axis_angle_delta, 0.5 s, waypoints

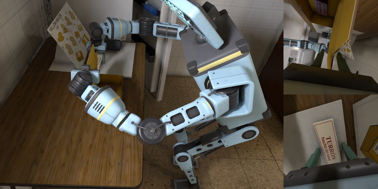R 683 -280 779, 0 0 -100, 100 -3 0, 69. L 649 87 966, 4 -94 -35, 100 4 0, 40. Base. Camera 447 940 1577, -4 -76 -65, -100 -2 8

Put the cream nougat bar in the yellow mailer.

right position: 0.0 -0.1 0.0; rotation: -0.02 0.07 1.00 0.3; gripper: 4.7
left position: 0.0 0.0 0.0; gripper: 0.0
base: 0.0 0.0 0.0
